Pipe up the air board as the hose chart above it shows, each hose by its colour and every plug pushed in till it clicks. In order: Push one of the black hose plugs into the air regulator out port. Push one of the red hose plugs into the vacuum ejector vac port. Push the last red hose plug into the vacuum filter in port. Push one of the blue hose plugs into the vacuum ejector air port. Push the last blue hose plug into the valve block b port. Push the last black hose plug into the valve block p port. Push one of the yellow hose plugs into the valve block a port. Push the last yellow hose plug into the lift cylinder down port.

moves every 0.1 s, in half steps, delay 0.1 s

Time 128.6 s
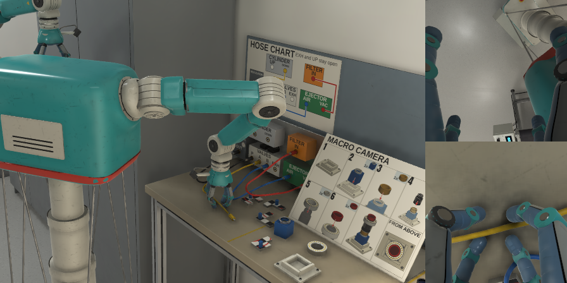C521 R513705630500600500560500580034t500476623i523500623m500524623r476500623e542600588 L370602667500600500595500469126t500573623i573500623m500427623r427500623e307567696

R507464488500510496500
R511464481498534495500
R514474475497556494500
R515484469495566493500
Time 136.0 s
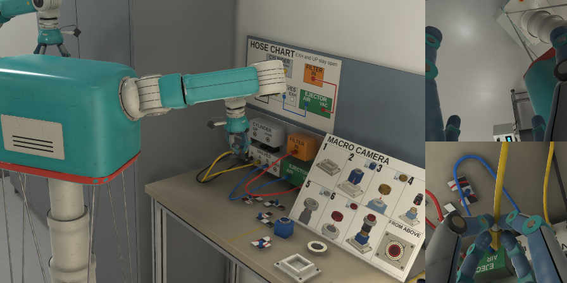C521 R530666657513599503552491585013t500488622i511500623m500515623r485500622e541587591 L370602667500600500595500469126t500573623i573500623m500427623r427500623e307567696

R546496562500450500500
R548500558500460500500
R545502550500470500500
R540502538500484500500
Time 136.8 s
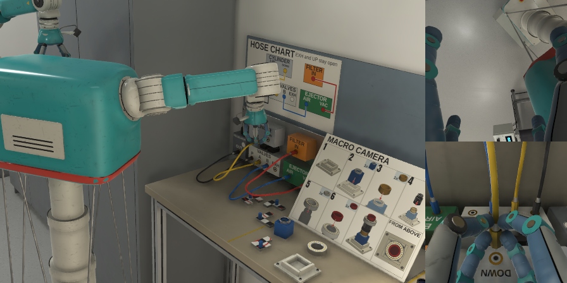C521 R546666677510599508512491599013t500488623i511500623m500515623r485500622e539591604 L370602667500600500595500469126t500573623i573500623m500427623r427500623e307567696

hold
hold
R509496505500498500500
R518496510499498502500
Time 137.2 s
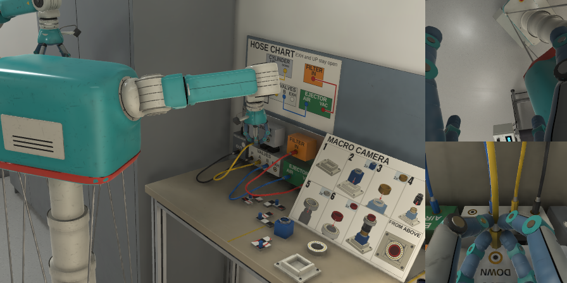C521 R547666677511599508512491599013t500488623i511500623m500515623r485500622e539591604 L370602667500600500595500469126t500573623i573500623m500427623r427500623e307567696

R517498511
R513498509
R511496509501500498500
R510496508505500496500
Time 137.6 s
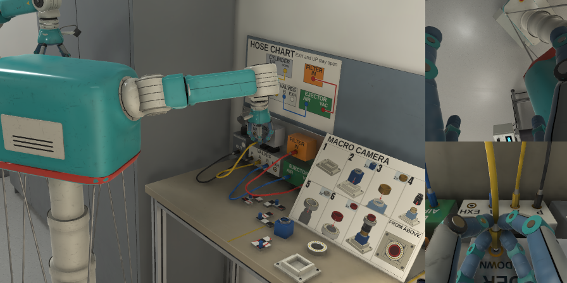C521 R550666679510599507512491599013t500488623i511500623m500515623r485500622e538593606 L370602667500600500595500469126t500573623i573500623m500427623r427500623e307567696

R510496508508500490500
R511496509511500488500t500509495i486500492m500486492r514500493
R515494510513500484500t500510494i484500491m500484491r516500492
R516492513513500484500t500512493i482500489m500482490r518500490
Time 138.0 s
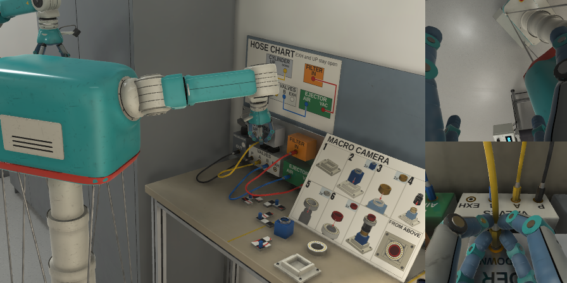C521 R551666680516598512511486598013t500488623i511500623m500514623r485500622e538593606 L370602667500600500595500469126t500573623i573500623m500427623r427500623e307567696

R521490516511500488500t500512494
R523490517
R519492515t500511494i483500490r518500490
R517492514
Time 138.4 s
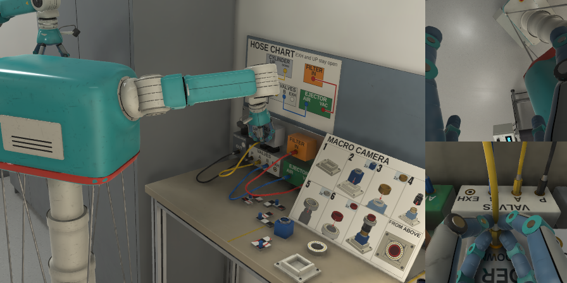C521 R552666681521596516510482598012t500489622i511500622m500514623r485500623e539592604 L370601667500600500595500469126t500573623i573500623m500427623r427500623e307567696

R513492509
R506494506
R502494501
R497494496
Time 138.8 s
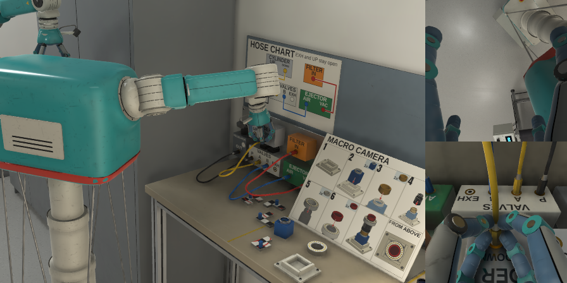C521 R552666681522596516510481598012t500489622i511500622m500514623r485500623e539592604 L370602667500600500595500469126t500573623i573500623m500427623r427500623e307567696

R496494495
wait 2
Rm500482490r518500490
Rt500506496i489500493m500488493r512500493
Rt500497500i502500499m500499498r502500498
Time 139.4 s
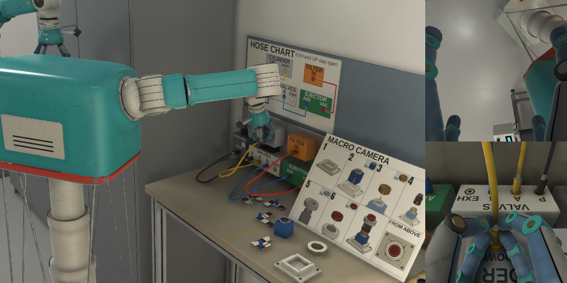C521 R552666681522596517510480598012t500489622i511500622m500514623r485500623e539592603 L371602667500600500595500469126t500573623i573500623m500427623r427500623e307567696

Rt500490501i510500501m500506500r495500500
Rt500489501i511500501m500508500r493500500
Rt500491501i511500501m500508501r492500501
Rt500497500i505500500m500504500r496500500
Ri502500500m500501500r499500500
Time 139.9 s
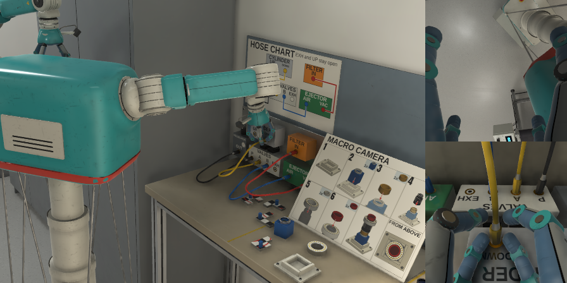C521 R552666680522596518510480597029t500478623i520500623m500520623r479500623e539592603 L370602667500600500595500469126t500573623i573500623m500427623r427500623e307567696

R498496499t500499500i502500500m500502500r498500500
R492482493
R484466484
R469454469
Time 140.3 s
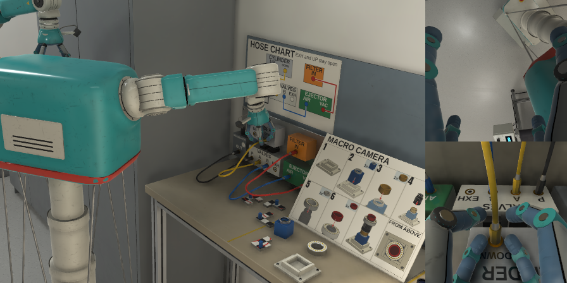C521 R551665680522596517510480598032t500477623i523500623m500523623r477500623e539591602 L370602667500600500595500469126t500573623i573500623m500427623r427500623e307567696

R457448453499500502500
R446456436495500504500
R440468426494500506500t500496500i504500500m500504500r496500500
R440474423494500506500t500487500i512500500m500513500r488500500e498470446
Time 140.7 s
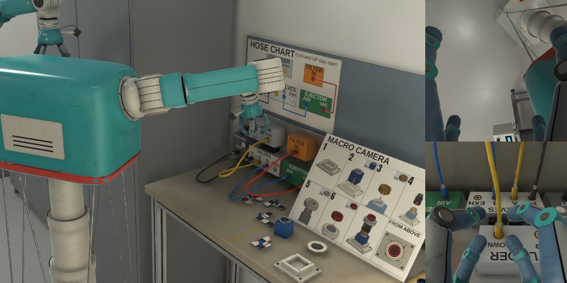C521 R542656671521596516510481598034t500477623i524500623m500524623r476500623e540585593 L370602667500600500595500469126t500573623i573500623m500427623r427500623e307567696

R438476422494500506500i512500500r488500500
R440476426494500506500i510500500
R445478431494500506500
R458482445496500507500
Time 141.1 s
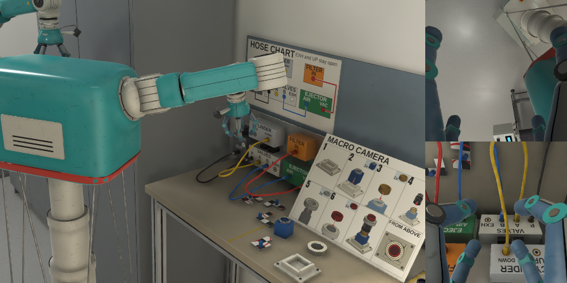C521 R529651655517598513510485598057t500465623i535500623m500535623r465500623e539580581 L370602667500600500595500469126t500573623i573500623m500427623r427500623e307567696

R470488463497500505500
R486492481
hold
hold
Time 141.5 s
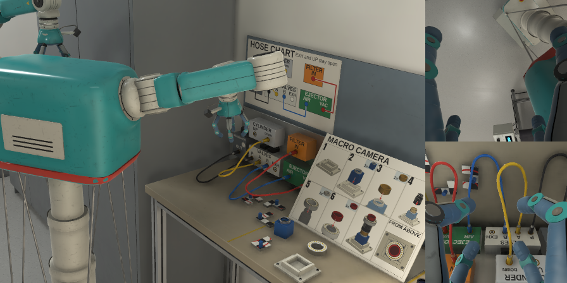C521 R522648646514598511511487599059t500464623i537500623m500537623r464500623e538578575 L370602667500600500595500469126t500573623i573500623m500427623r427500623e307567696

R500498500
hold
hold
hold
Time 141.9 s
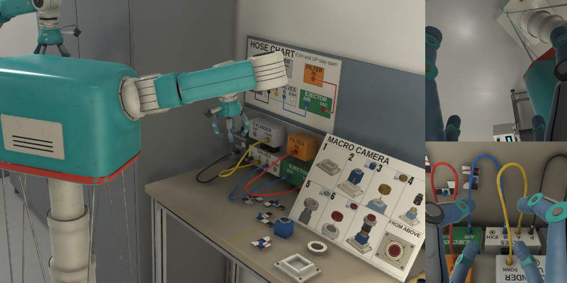C521 R522648646514598511511488599059t500464623i537500623m500537623r464500623e538578575 L370602667500600500595500469126t500573623i573500623m500427623r427500623e307567696

hold
hold
hold
hold
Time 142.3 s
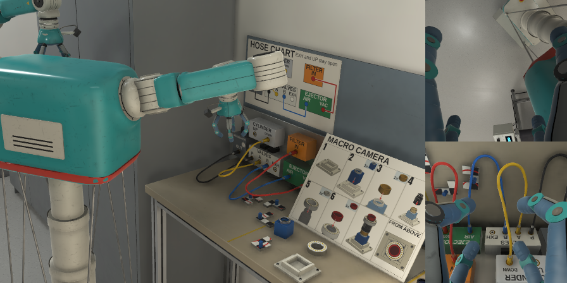C521 R522648646514598511511488599059t500464623i537500623m500537623r464500623e538578575 L370602667500600500595500469126t500573623i573500623m500427623r427500623e307567696

done
